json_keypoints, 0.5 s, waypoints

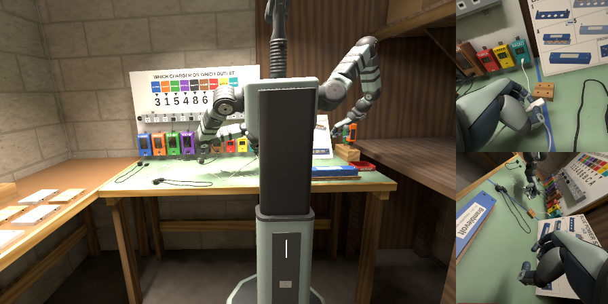R 333 -381 172, 0 0 -100, 42 91 0, 14, tips 14 21 90, 14 58 91, 5 37 62, -9 33 55. L 368 17 73, 18 -51 -84, -94 -35 1, 3, tips 16 -27 90, 15 -47 92, 5 -38 53, -8 -37 47. Base. Camera -905 159 447, 97 5 -25, 4 -100 -5
{"right": {"points": [333.5, -381.0, 292.3, 326.0, -396.5, 172.3, 340.3, -365.6, 172.2], "thumb": [14.0, 20.7, 90.3], "index": [14.2, 58.1, 91.3], "middle": [5.1, 36.7, 62.2], "ring": [-8.7, 33.5, 55.4]}, "left": {"points": [346.2, 77.8, 174.2, 357.0, 12.7, 73.3, 378.7, 20.7, 73.2], "thumb": [15.6, -26.9, 90.5], "index": [15.4, -47.3, 91.6], "middle": [5.3, -37.9, 52.8], "ring": [-8.4, -36.8, 46.8]}, "base": [0.0, 0.0, 0.000]}

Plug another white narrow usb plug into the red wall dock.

{"right": {"points": [333.6, -379.7, 292.9, 326.1, -395.4, 173.0, 340.5, -364.4, 172.9], "thumb": [14.1, 20.1, 90.7], "index": [14.3, 57.6, 91.3], "middle": [5.1, 36.8, 62.3], "ring": [-8.7, 33.4, 55.5]}, "left": {"points": [457.5, 131.6, 172.7, 491.9, 78.2, 70.4, 506.8, 91.6, 70.4], "thumb": [15.6, -38.6, 85.7], "index": [18.4, -35.4, 83.7], "middle": [5.4, -37.9, 52.9], "ring": [-8.4, -36.7, 46.9]}, "base": [-0.1, 0.1, 0.000]}
